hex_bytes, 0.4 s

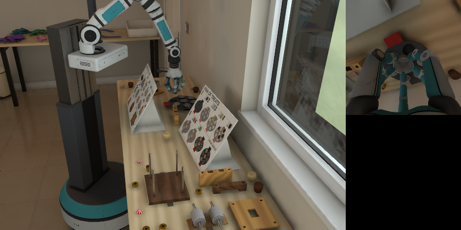R 5 812 1945, 0 100 -1, 91 1 43, 42, tips 0 -29 146, 28 -10 146, 17 23 146, -17 23 146, -28 -9 146. Base. Camera 1773, 0 46 89, 100 0 0

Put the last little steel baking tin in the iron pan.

8CC83D916800800800D47800800800800800800800800800800800800800800800800800800
